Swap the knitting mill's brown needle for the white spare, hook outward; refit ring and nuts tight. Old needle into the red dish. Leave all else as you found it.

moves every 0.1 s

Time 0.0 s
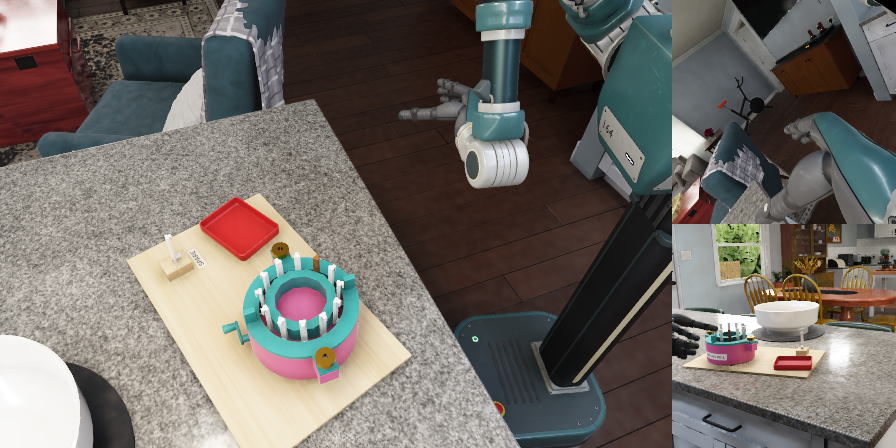C549 R540629437428525565567499574096t515488623i521606624m504606625r487607622l472604602e560552428

R501500499
B501499504
B504496514
B508492528
B512488542
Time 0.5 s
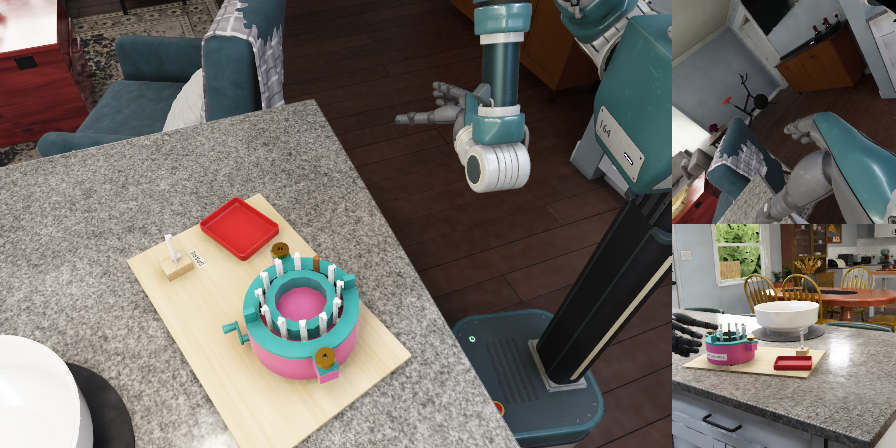C549 R537629433425525561563499578096t515488623i521606624m504606625r487607622l472604602e558552427

R500500501 B516485555
B519482565
B522480572
B523479576
B524479578
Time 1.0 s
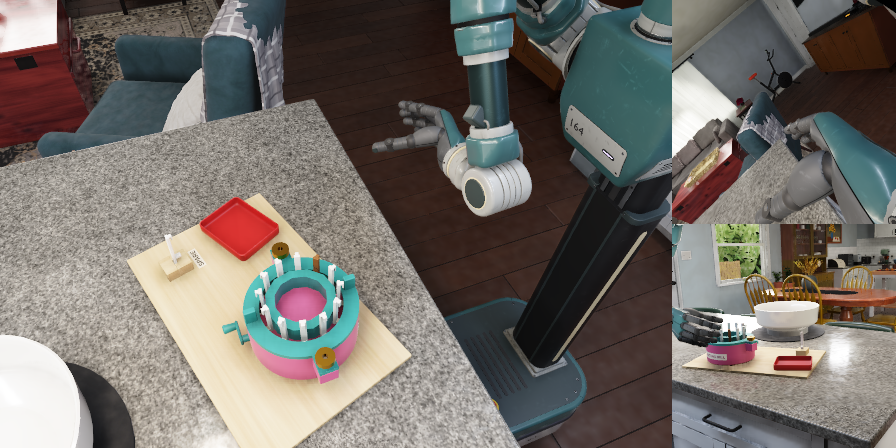C549 R523629415412525541542499591096t515488623i521606624m504606625r487607622l472604602e546552415

B523480577
B521481573
B519482567
B517484558
B514488546
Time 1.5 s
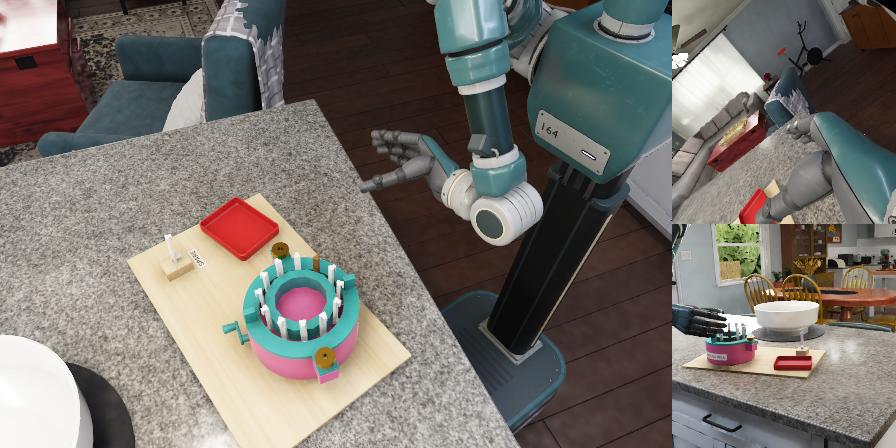C549 R515629395405525519519499598096t515488623i521606624m504606625r487607622l472604602e537552399

B509491532
B505495518
hold
hold
hold
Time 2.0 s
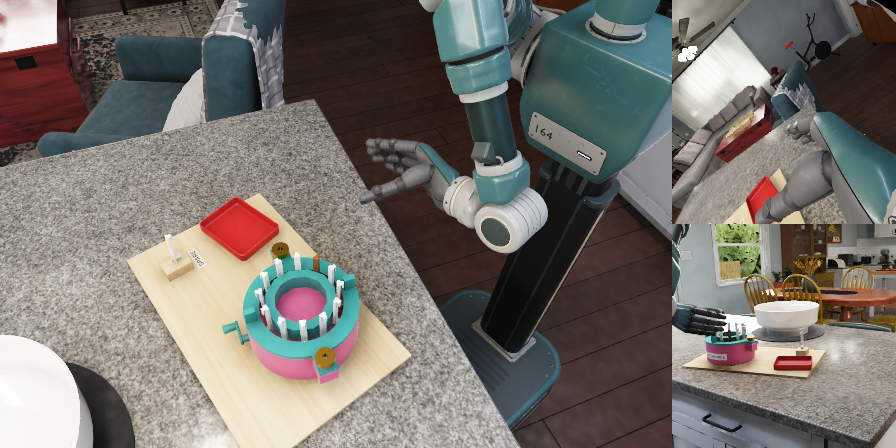C549 R514629391404525515515499599096t515488623i521606624m504606625r487607622l472604602e535552395

hold
hold
Rm500499500
Ri498500500m500488501r500494501l500499500
Ri496500500m500457488r500467498l502482507
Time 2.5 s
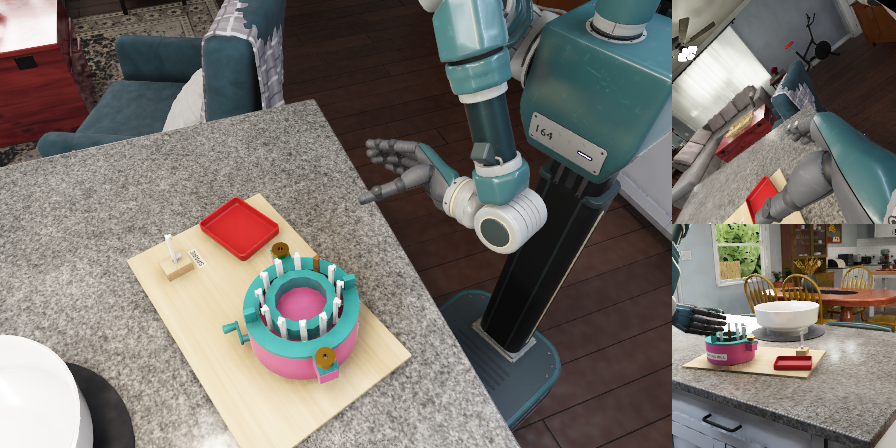C549 R514629391404525515515499599096t515488623i520606624m504597626r487601622l472602603e535552395

Ri495500500m502443464r502439474l505451500
Rm502459455r502447453l507439474
Ri498500500m502483468r504473453l505459452
Rr502494474l503486463
Rm500498493r500499492l500500483
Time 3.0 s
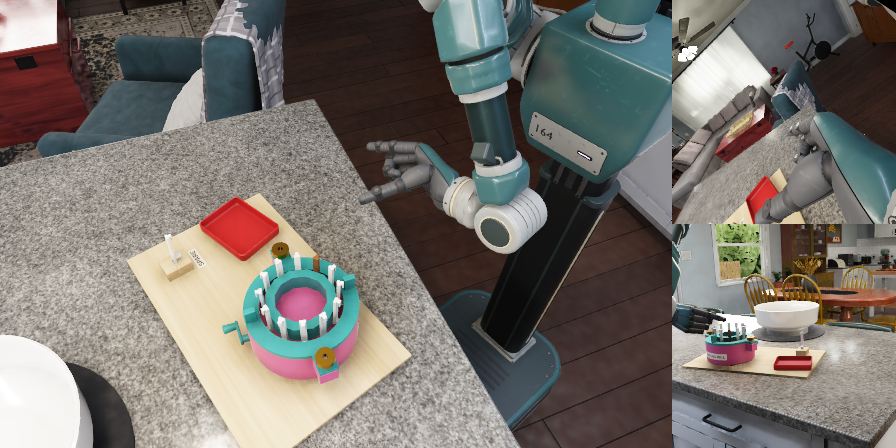C549 R514629390404525515515499599072t515488623i515605624m506544579r490540570l479538564e535552395

Rr500500495l500501494
R501499500500499499500t500505501i500495501m500500497
R499499500500498498500t500510502i500490502e491501506
R496499500499495495500t500512501i500488501e482502512
R493499499499493492500t500512500i500487500e474503519
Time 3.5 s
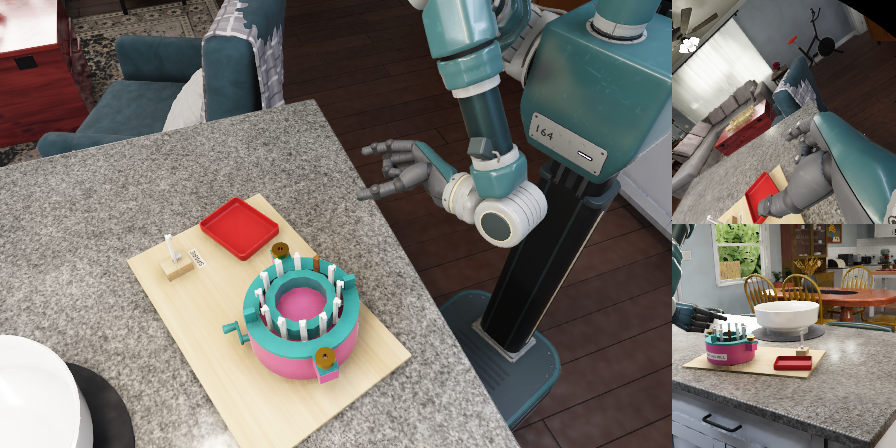C549 R512629390405530510510499600054t515499625i515593626m506544574r490540566l478539559e531552397

R490498499499491490500t500510500i500489500e473501524
R488498499499489488500t500511500i500488500
R486498498499487487500t500512500i500488500
R486498497500486487500t500510500i500488500
R486498497501486486500t500509500i500495500
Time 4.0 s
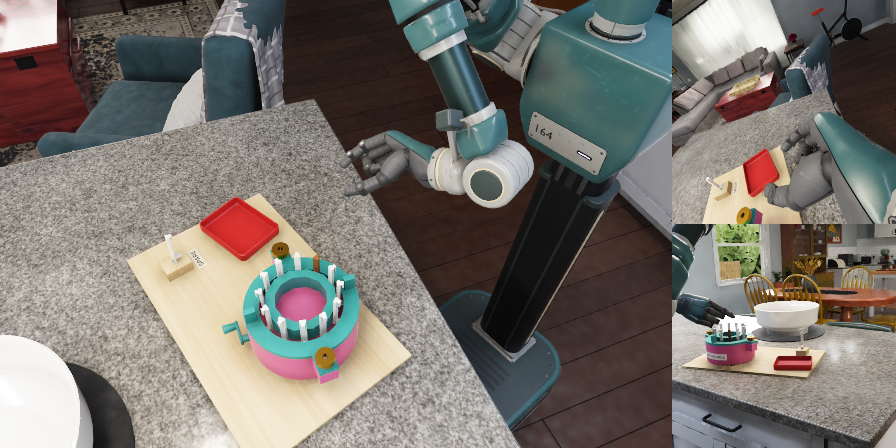C549 R505629388414551490489500599028t515516625i515574626m506544574r490540566l478539559e520549412

R486498497501487486500t500499500
R486498497502487486500t500507499i500489498m500500499r500501499
R486498497503487487500t500501500i500498500m501500500r500501500
R485498497503487487500t500504500m501500500
R485497496504486487500t501514497i501489497m500500499r500500499l501500499
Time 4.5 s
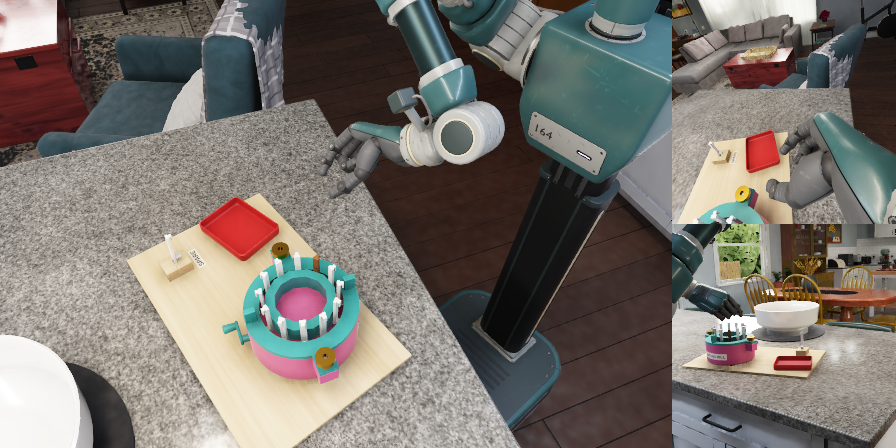C549 R497629386434571475467502594020t515521624i516570625m507543574r490541566l478539559e513548430

R485497496505486487500t500502500i500501500m499500500r500499500l501500500
R485498496505486487500i499504501e486510533
R485499496506487487500m500500501r500500501l500500501e487512531
R485499495507487488500
R485498495507486489500
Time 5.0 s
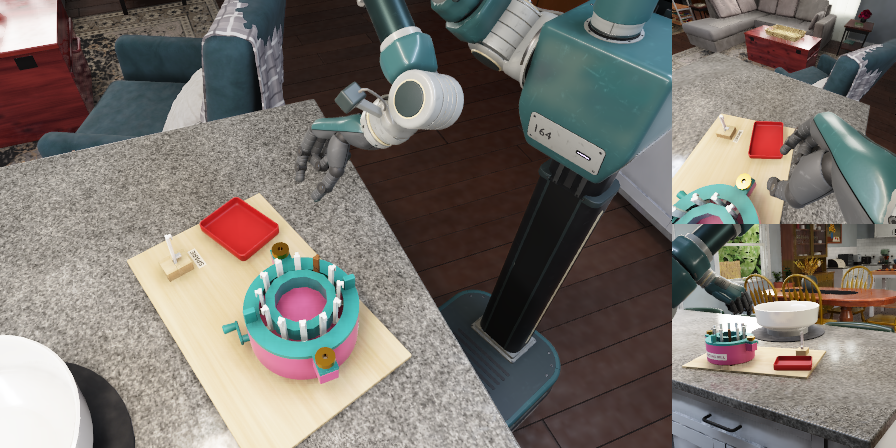C549 R489629384459586471446502584020t515523624i515571626m506543574r490540566l479539560e507552447

R485498495507486489500
R485499495508487489500
R485499495509487489500
R485499494510486490500
R485499494510486490500
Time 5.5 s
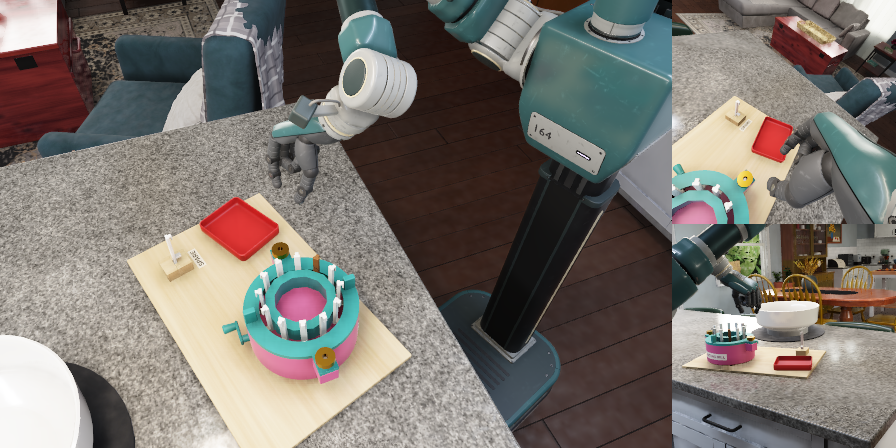C549 R482629382484596478427504569020t515523625i515571626m506543574r490540566l479539560e504555453

R485499494510486491500
R485499494510486491500
R487503494510487492500
R491512493509490494500
R495519493506493497500e491514489
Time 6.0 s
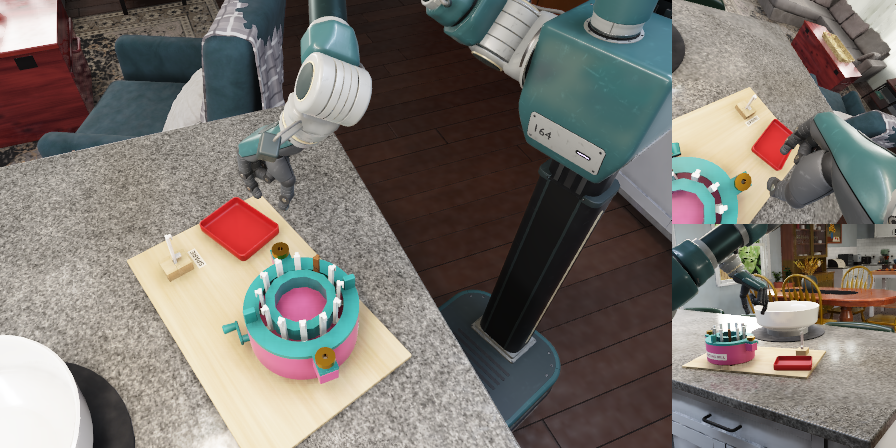C549 R475632379502600493415505553020t515523625i515571626m506543574r490540566l479539560e502559450

R499521494e489518492
R502516497
R503508499500500500500
hold
hold
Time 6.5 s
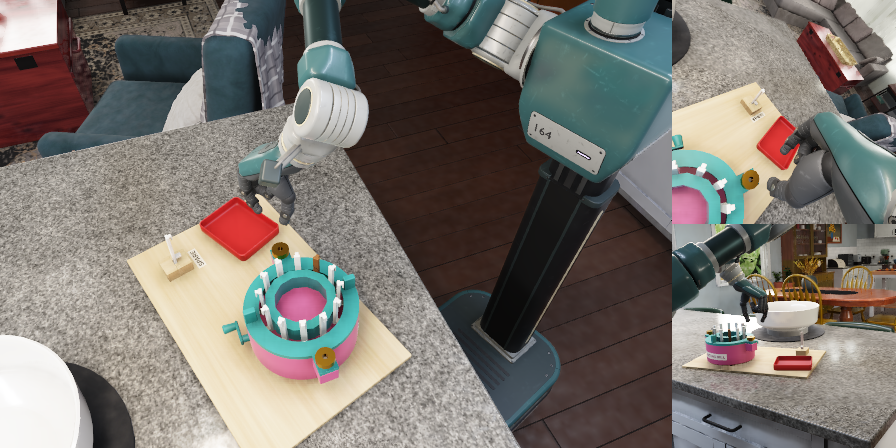C549 R475638378502600494414505551020t515523625i515571626m506543574r490540566l479539560e499563448

hold
hold
hold
R502499500
R503499500
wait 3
R503505497
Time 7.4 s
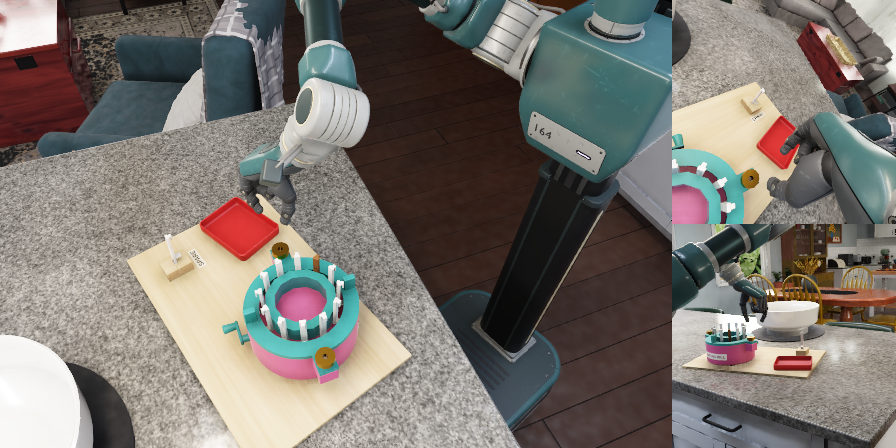C549 R475638378502600494414505551020t515523625i515571626m506543574r490540566l479539560e499563448

R504512494
R506521490501500501500
R507525488502500501500
R506525490
R505521494
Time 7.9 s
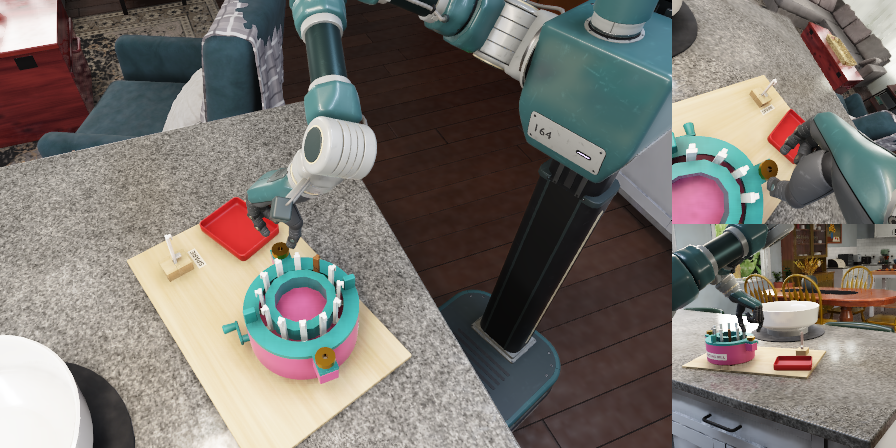C549 R478648374502600496414503551020t515523625i515571626m506543574r490540566l479539560e497567440

R503517498
R502513499500499500500
R501507500
R502502500
hold
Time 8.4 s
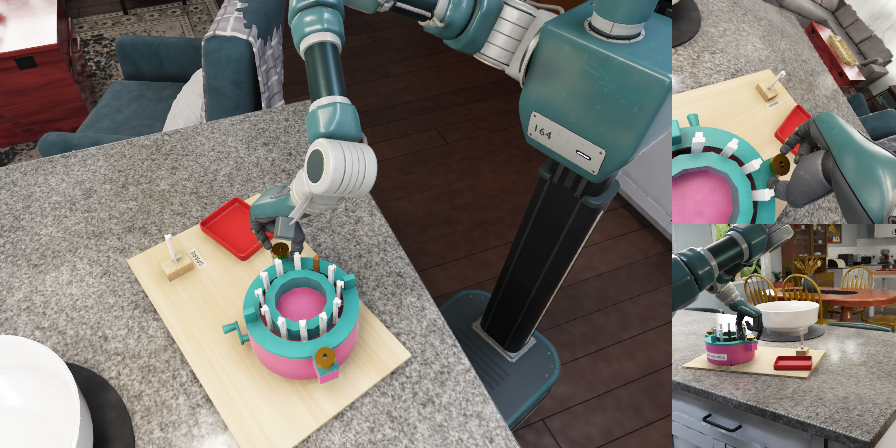C549 R478654373502600496414503550020t515523625i515571626m506543574r490540566l479539560e496570438

hold
Rt500504500i500496500
R501499500500499500500t500506500i500494500
R502499500500496501500t500506500i500494500
R502499500500492501500t500510498i501490498m500500499r500500499l500500499e496506509
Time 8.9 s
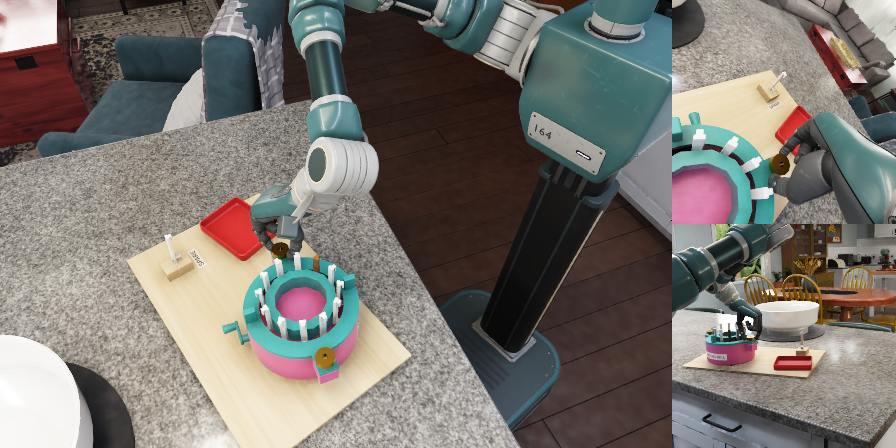C549 R478654373501600496412503547013t515527625i515567626m506543574r490540566l479539560e496570439

R502499500500480501500t501519494i503480493m500500497r500500497l500500497
R501500501500468501500t502521493i504477492l501500497
R502499501499467502500t501517495i503481494m500500497r500500497l501501497
R502499500499474502500t501516495i503483495m500500497r500500497l501501497
R502499499500485501500i502484495m500500497r500500497
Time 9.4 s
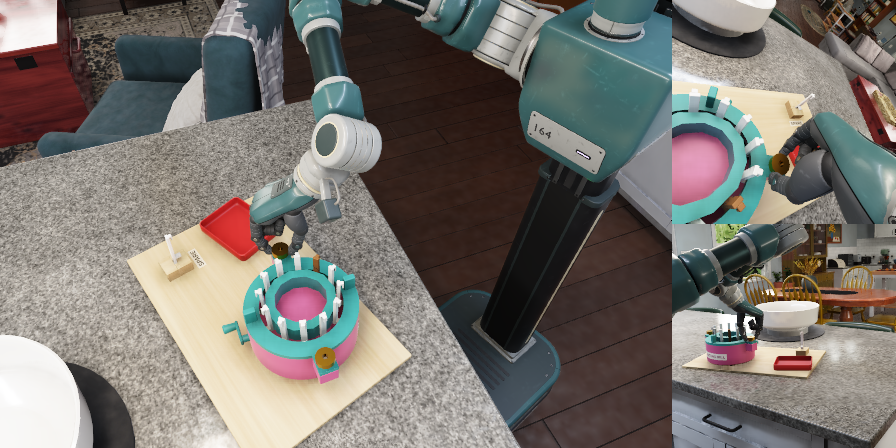C549 R478654373501600496400501503010t516529624i516566625m507544570r490540562l479540555e495572451

Rt500514496i502485495m500500497r500500497l500500498
Rt500513496i502486495m500500497r500500497l500500498
Rt500512497i502486496m500500497l500500498
R502499500500499500500t501513496i503485495m500500497r500501498l500501498
R501499500500492500500t502517495i503481494m500500497
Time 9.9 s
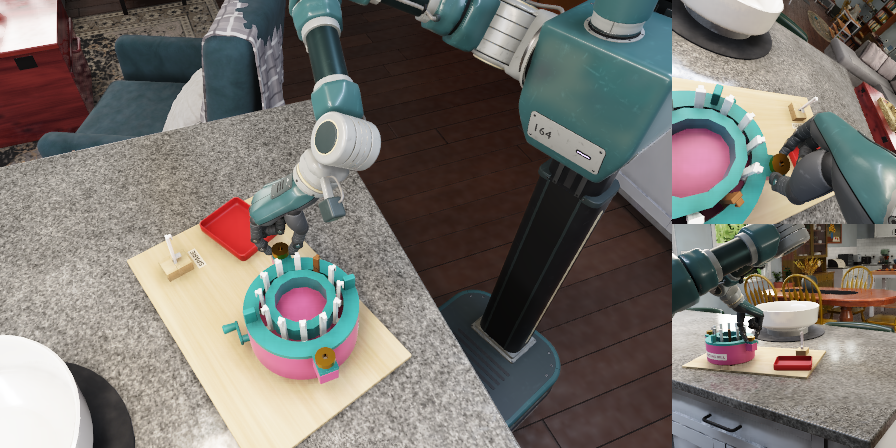C549 R478654373502600497400502499011t515529624i516566625m507544565r491541558l479540552e495572452

R501498500500486501500t502518494m500501498r499501498l500501499e497511519
R501498500499483501500t502519494i503479493r499501499l500501499e496517523
R501498500499485501500m500501499
R501498500500490501500
Rt501518494i502481494r500502499
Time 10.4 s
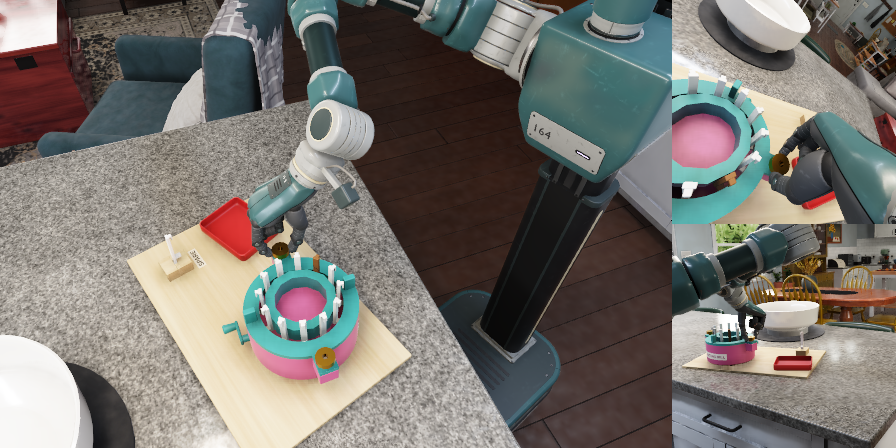C549 R478654373502600497403501476011t516529624i515566625m507545563r490542557l478542551e494577460

Rt501517494i502482494
Rt501516495i503483495
Rt502515496i503484495
hold
Rt501515496
R501498500
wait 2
R501498500499492501500
R501498501499484501500
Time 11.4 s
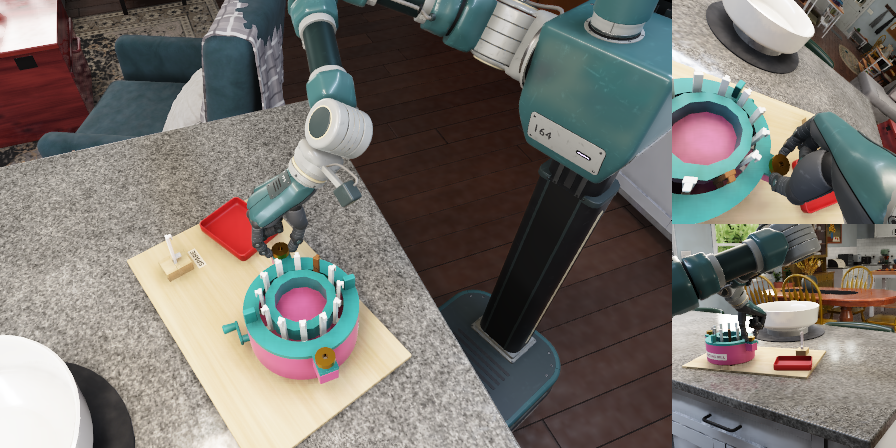C549 R478654373501600496405500469012t515528624i516565625m507545562r490543556l478542551e494577461

R501498501499474501500
R501498500500467502500
R502498501500461502500i502486495
R502498501499458502500
R501497500499463502500
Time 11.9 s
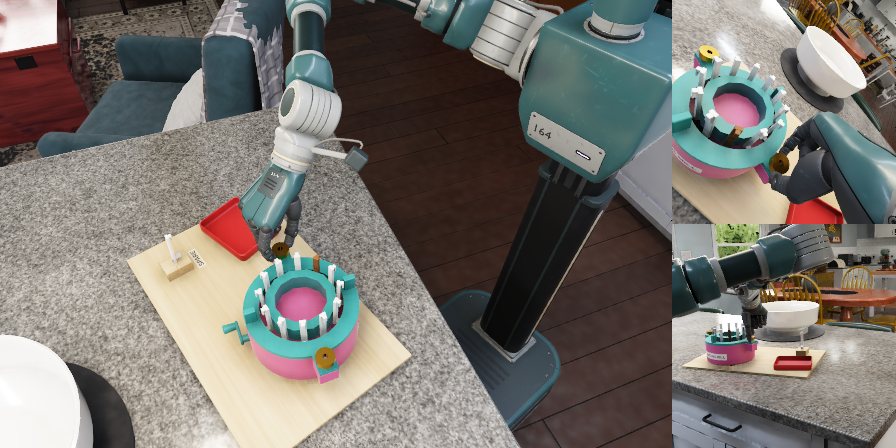C549 R478654374502600497441499419011t516530624i516567625m507545562r490543556l478542551e496582475

R501497500498471502500t501516495i502481494e502511514
R501497500499483501500t501519494i503478493
hold
R501497499499498500500
Rt500517495i502481494
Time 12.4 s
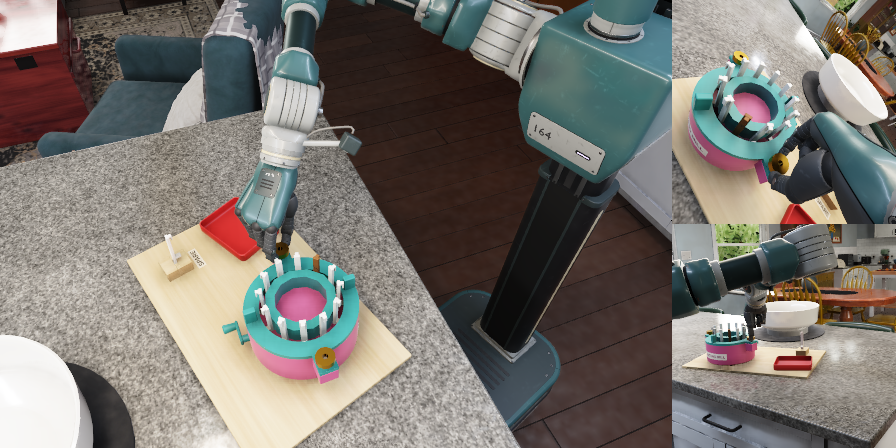C549 R477654374502600497459497409011t516530624i516566625m507545562r490543556l478542551e496584478

Rt500515496i502483495
Rt500513496i502486496
R501498500500501500500t500506498i501493498
R501499500500502500500t500501500i500501500
R502499499500505500500t500499500
R502499499500509500500t500499500i500502500
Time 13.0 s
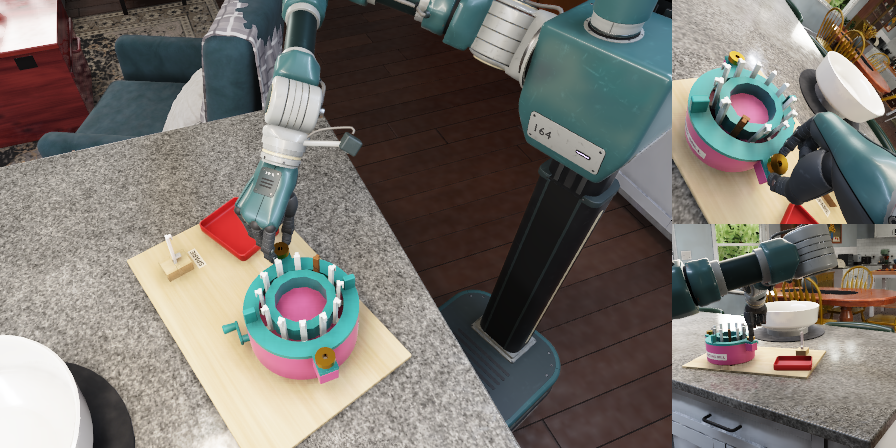C549 R477653374502600496454497411014t516527625i515567626m507545562r490543556l478542551e496584478

R502500500501519499500t500499500i500502500
R502500500501530499500t500497500i500504500
R503500499501541498500t500496500i500502500m500500501r500499501l500500501
R503500499501549498500t499497500i500501500m500499505r500498504l500499504
R502500499501552498500m500499506r500499503l501497504
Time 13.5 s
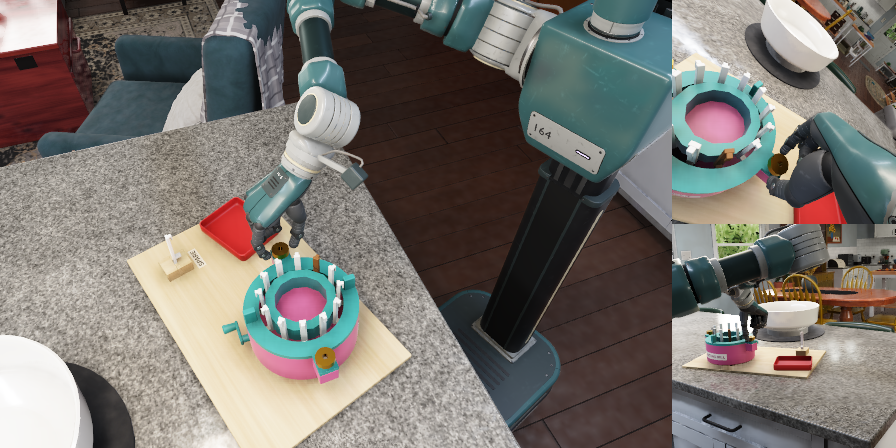C549 R478653374502600496410500457019t516523625i515571626m507544566r490542559l478541553e494582469

R502499499501553498500m500500506r500499506l500499504e495489452
R502500500501554498500m500500506l500500503
R502499500501553498500m500500505l500500503
R503500500501545498500r500500502
R502500500501533498500r500500502l500500502
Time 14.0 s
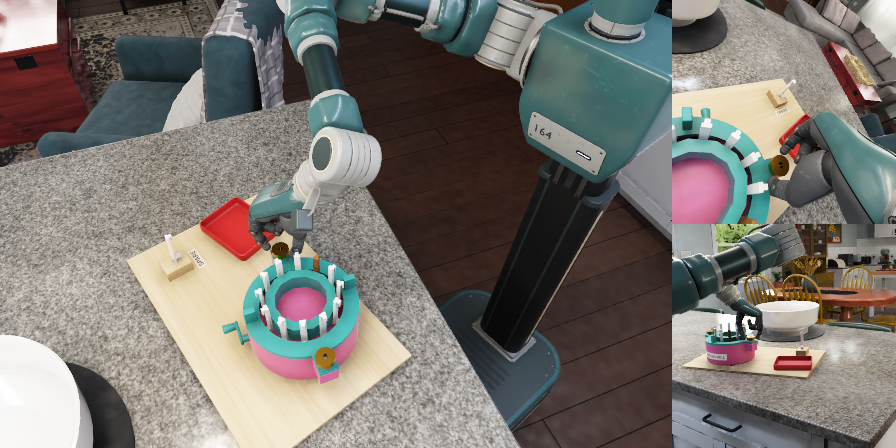C549 R478653373501600496409503541019t516523625i515571626m507544573r490541564l478539558e493579446

R502500501501519499500l501500502
Rr500499501
Rm499500501r500499501
hold
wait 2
R502500499
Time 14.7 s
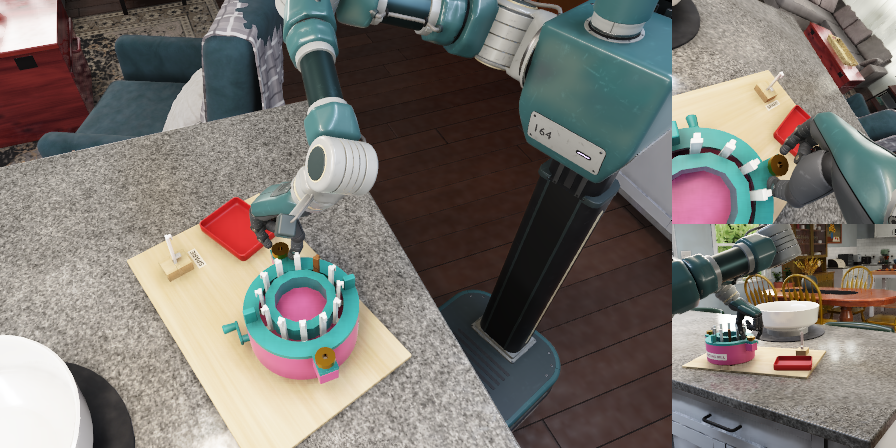C549 R478653373501600496414503551019t516523625i515571626m506544574r490540566l479539560e493579442

R502501499
hold
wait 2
Rt500504500i500495500
R502499500500499500500t500504499i500496499
R502499500500496500500t500509498i501491498m500500498r500501498l500500498
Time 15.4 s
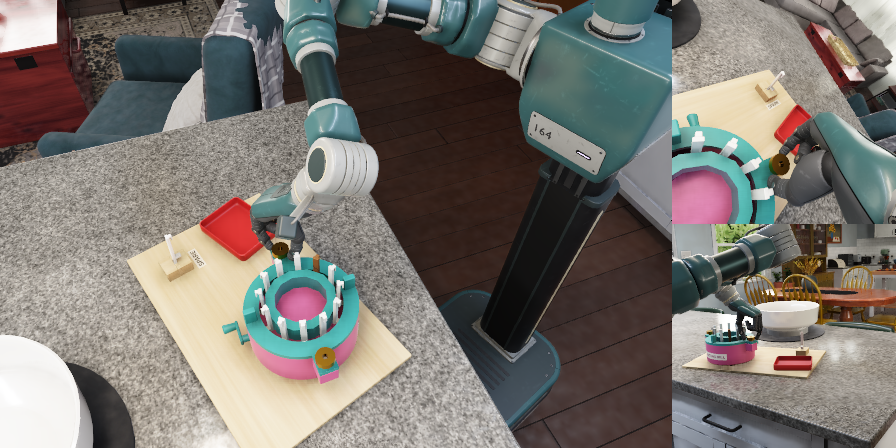C549 R478654373501600496413503550015t516526624i516568626m506544574r490540566l479539560e493580442

R502499500500492500500t499500500i500499500m501500500r500501500l500499500e500498506
R501499500500480501500t500504500i500494499m500500499
R501499500500467502500t500509498i501489497m500500497r500500498l500500498
R501499501499455502500t501513497i502485496l501500497
R502499501499449502500i502487496m500500497r500500497l501501497e502503548
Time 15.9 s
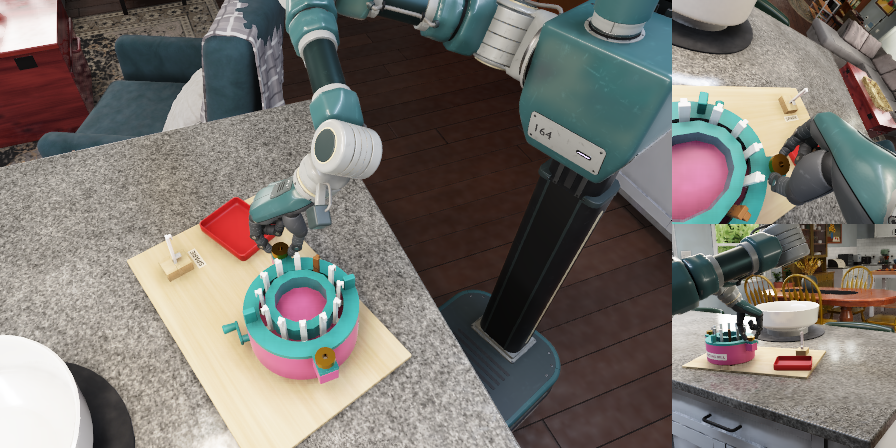C549 R478654373502600497400502508011t516529624i515565625m506544571r490541564l479539557e492579453

R502499500499446503500t501513496i502486496m500500497r500500497l501501497
R502499500499446503500t500513496m500500497r500500497
R501499500499450502500m500500497r500500497l500500498
R501499500499454502500t500512497m500500497r500500497l500500498
R501499500499461502500e505506521
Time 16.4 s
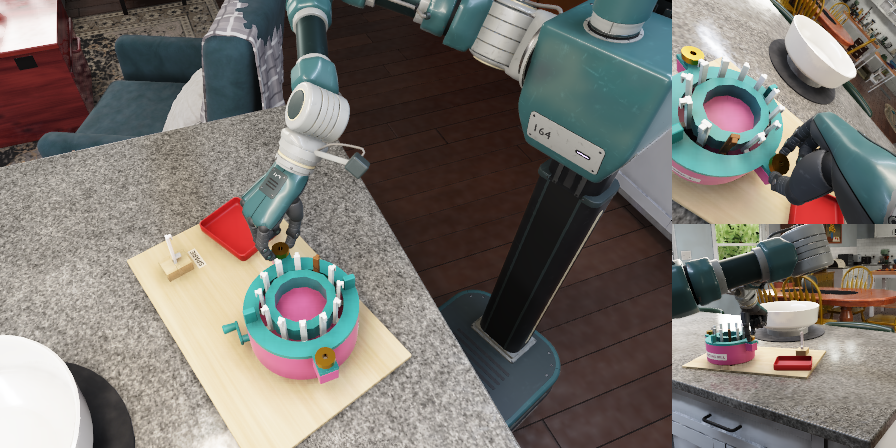C549 R478654374502600497432499426010t516529624i515566625m506544566r490541559l479540553e495584474

R501499500499469502500t500511497i502487496m500500497r500501498l500501498
R501499500499480501500
R501499500499490500500t499510498i502488497m500501498r499501498
Rr499501499l500501499
hold
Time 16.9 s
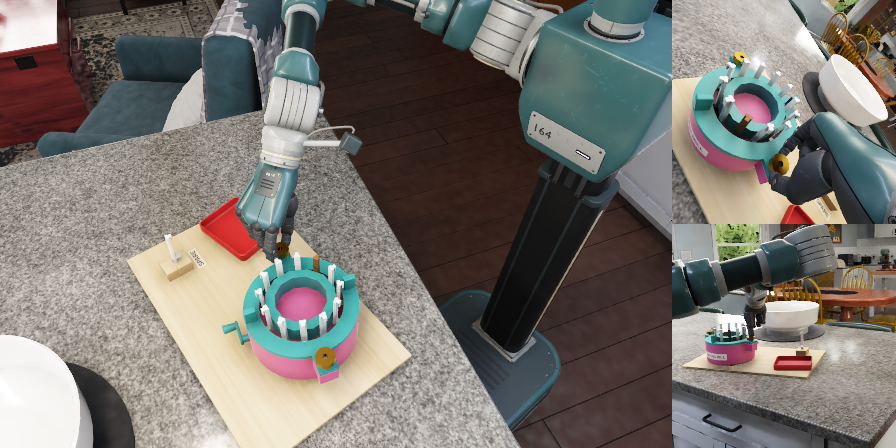C549 R478654374501600496459497409011t516529624i516566625m506545563r490542556l478541551e496585478

Rt499509497i501489497r500502499
Rt500506498i501491498
Rt499505499i500493499r500501500
Ri501493498m500500501r500500501l500500501
Ri501492498
R501500501t500504499i501494498m500500502r500499501
Rt499503499i500496499m500499502r500499502l501499502
Rt499502499m500499503r500499502
Ri500496499m500500502
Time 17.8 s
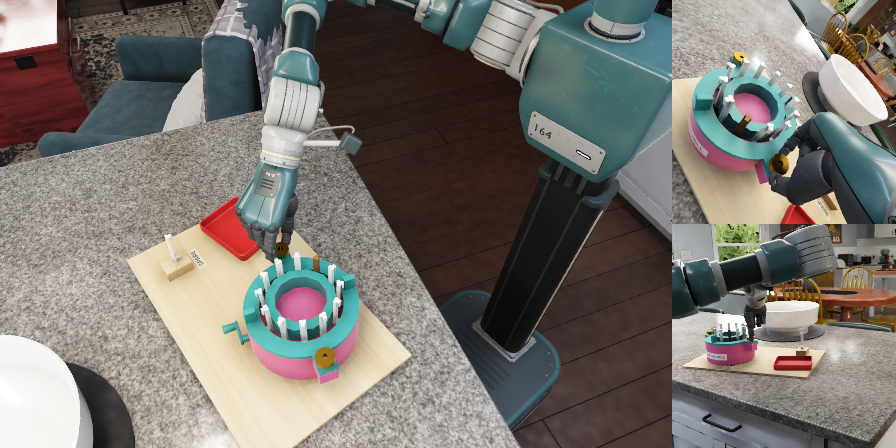C549 R478654374501600496459497409012t516528624i515567625m506544566r490542559l479541553e496585478

R501500500500501500500t500501500i500498500m500501500r500500499l500501499
R501500500500503500500t500500501i501500500m500500498l500500499
R502500500500506500500t500499500i500501500m500500498l500501499
R502500500500511500500t500498500i500502500
R502499500501522499500t500497500i500503500
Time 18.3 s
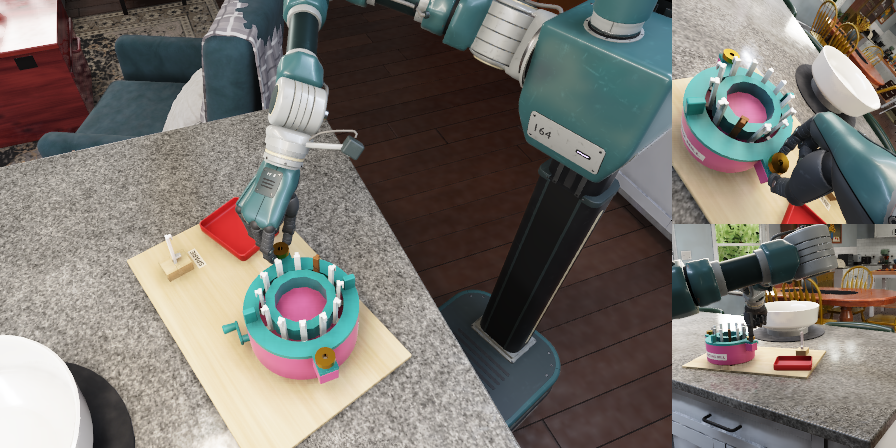C549 R477654374501600496448498415015t516527624i515569626m506544564r490542558l478542552e496585478

R503499500501534498500t500497500e497492485
R503499499501544498500t500497500m500500505r500499503l500499501
R502499499501550498500m500500506r500497504l501498505
R502499499500553498500m500500506e494489455
R502500499501553498500t499499500m500500505r500499503l500500503
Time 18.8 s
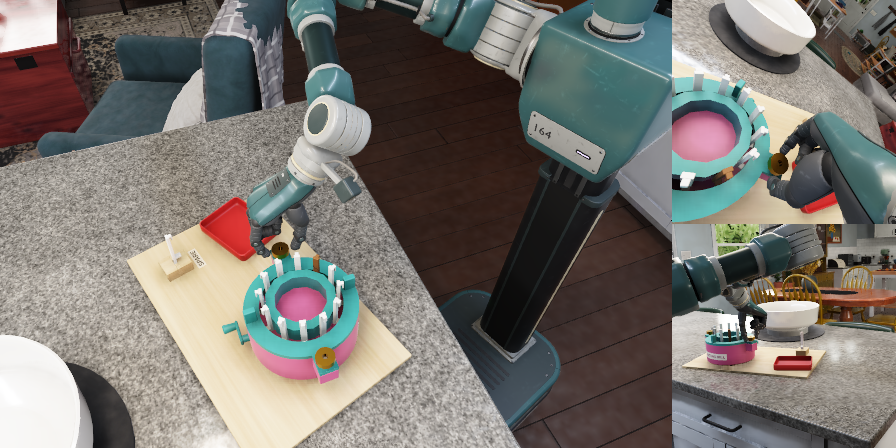C549 R478654374502600496402501480019t516523624i516571626m506544571r490539562l479540556e493580463

R502500499501553498500m500499503l500500502
R502500499501551498500m500500502r500500502
R502499500501542498500i499500500m500500502r500500502l500500502
R503499500501529499500l500500501
R502500501501515499500r500501501
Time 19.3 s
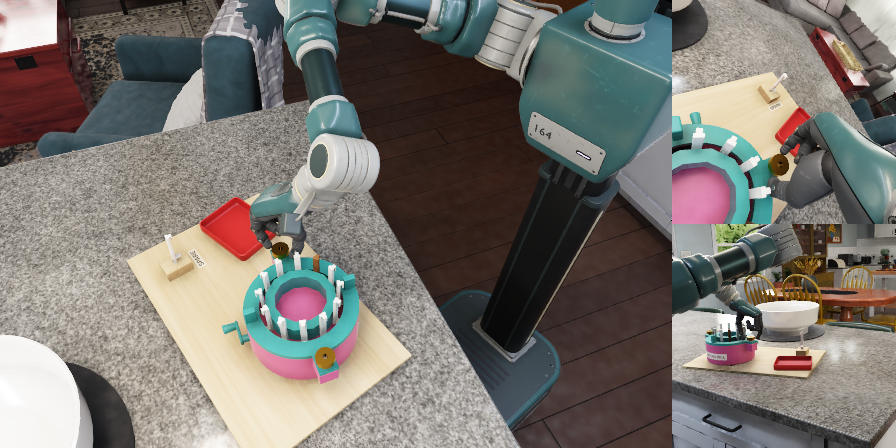C549 R478654373501600496413503549019t515523624i515571626m507543574r490539565l478540559e493579443

R502500500r500501501l500499501
hold
Rr500500501
Rl501500500
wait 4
R501499499t500505500i500494499
R501499499500499500500
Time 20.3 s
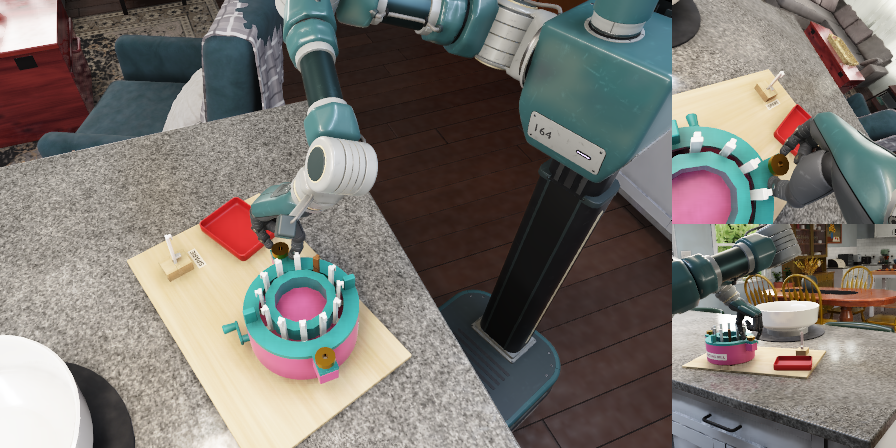C549 R478654373502600496414503550015t515525624i515568625m507543574r490540566l479539560e493579442

R502499499500496501500i500496500
R502499500500492501500t501503499i501496499m500500499e501496505
R502499500500480501500t501507498i502491498m500500497r500500498l500500498
R502500500500466501500t501512497i502486496r500500497
R501499500499455502500m500500497r500500497l501500497
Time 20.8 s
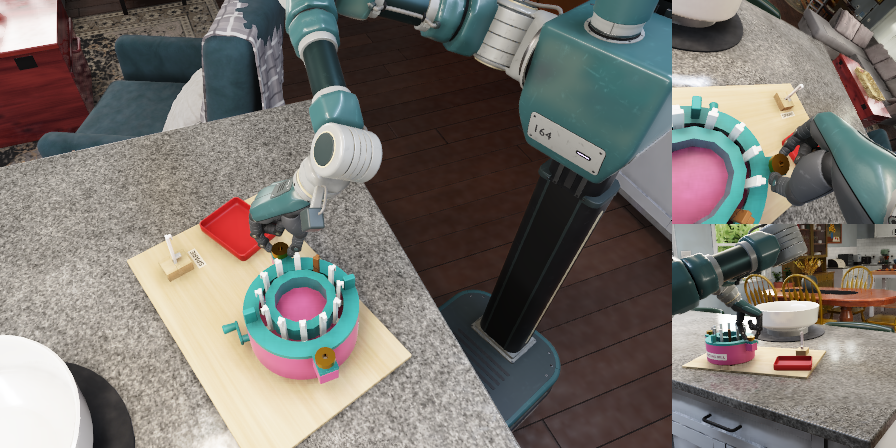C549 R478654373502600497401502517011t516529624i515565625m507544572r490540564l479539558e493578448

R501499500499449502500t500512497i502486496m500500497r500500497
R502499500499447502500m500500497r500500497l501500497e503508552
R502499500499447503500m500500497r500500497
R502499500499450503500m500500497r500500497l500500498
R502500500499453502500m500500497r500501497l500500498
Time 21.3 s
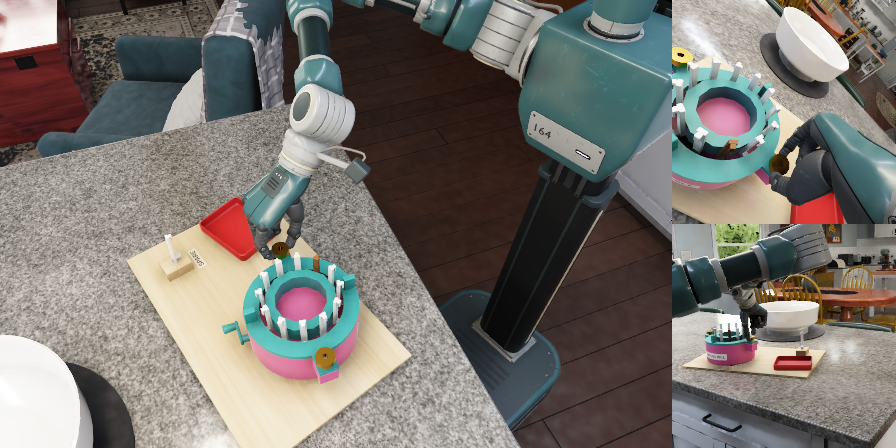C549 R478654374501600497427499432010t515529624i515565625m507544567r491540559l479539554e494582471

R501500500499460501500e505507521
R501499500499469501500t501510497i502487496m500500497l500501498
R501499500499480501500m500501498r499501499
R501499500499491501500
hold
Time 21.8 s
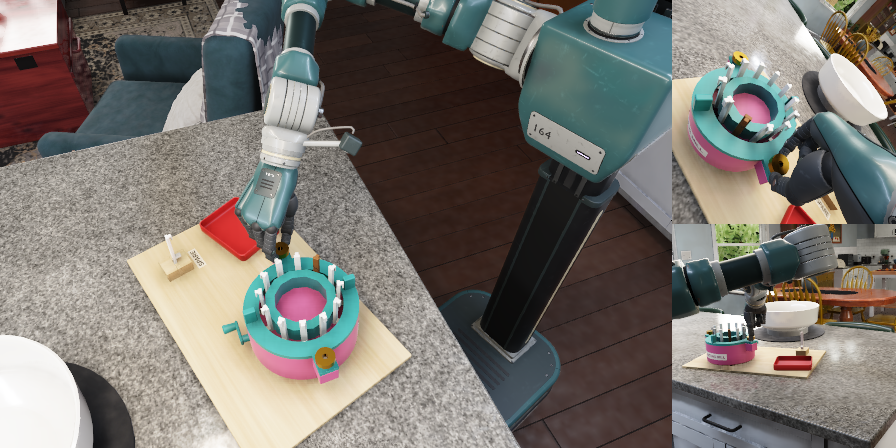C549 R478654374501600497459497409011t516529624i515565625m507545563r490541557l479540552e496585478

Rt501512497m500501499r500501499l500501499
hold
hold
Rt500511497i502487496r500501499l500501500
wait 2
R502499501t500506499i501493499
R502499501500502500500t501500500i499500500
R502499500500506500500t500499500i500501500
R502500500500511500500t500498500i500501499
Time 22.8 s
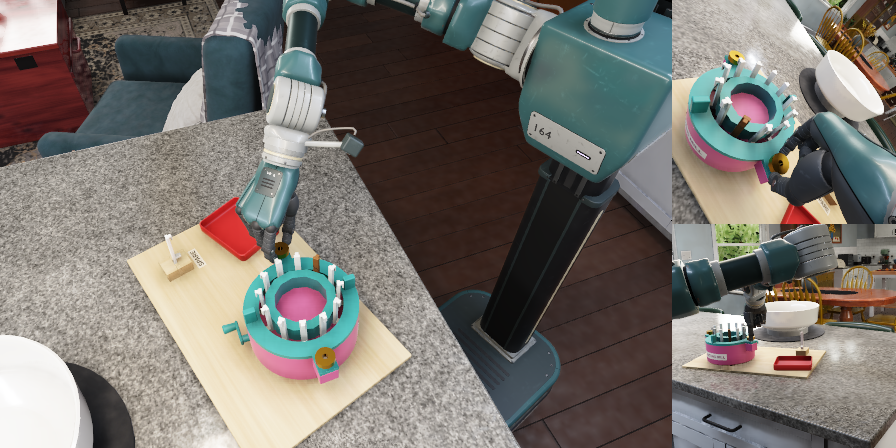C549 R478654374501600497453498412013t516528624i515568625m507545563r490543556l478542551e496585478

R502500500500522499500t500497500i501501500
R502500500501534498500i500501500e497492485
R502499499501544498500i500501500
R502499499501550498500
R502499499500553498500e494489455
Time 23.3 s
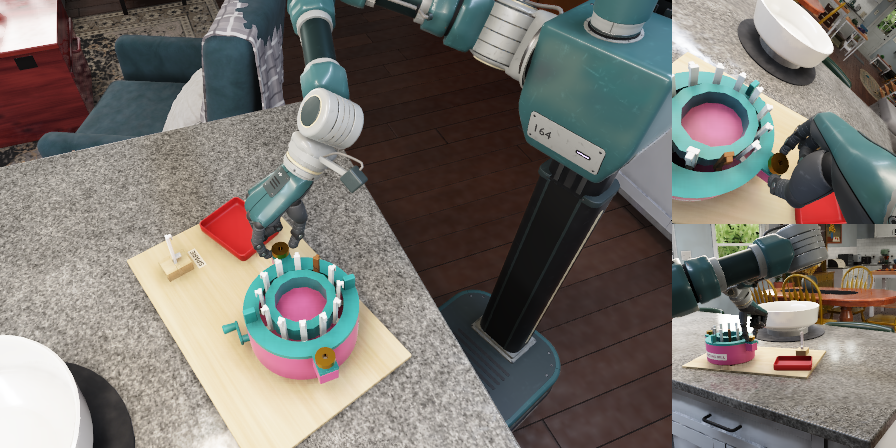C549 R478654374502600496408500462017t516526624i515569625m507545563r490543556l478542551e494581468

R502500499501553498500t500499500m500499504r500500503l500499501
R502500499501553498500t500498500i500501500m500498507r500499504l501497503
R502500500501551498500m500498507r500498507l501498506
R502499500501542498500t499498501m499500506
R503500500501529498500m499500505r500500503l500499503e502499474
